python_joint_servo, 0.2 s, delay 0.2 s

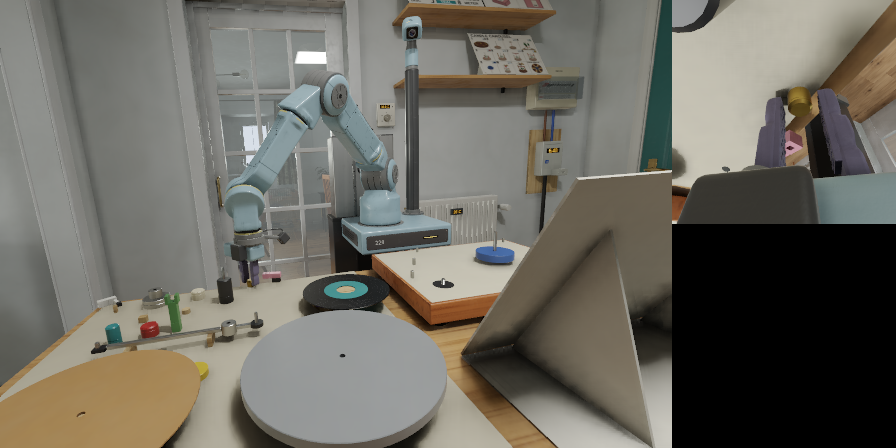R joints 39 53 -22 97 19 43 -41, 386 -438 28, 0 0 -100, -74 -67 0, 25. Torso joints 591. Base. Camera 1113 -374 287, -96 19 -19, 20 98 -5
arm.servo_j([0.675, 0.921, -0.389, 1.685, 0.336, 0.745, -0.715])
arm.gripper.move(0.025)
torso.move(0.591)
base.move(0.000, 0.000, 0.000)

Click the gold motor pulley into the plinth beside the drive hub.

arm.servo_j([0.682, 0.928, -0.384, 1.685, 0.342, 0.736, -0.718])
arm.gripper.move(0.000)
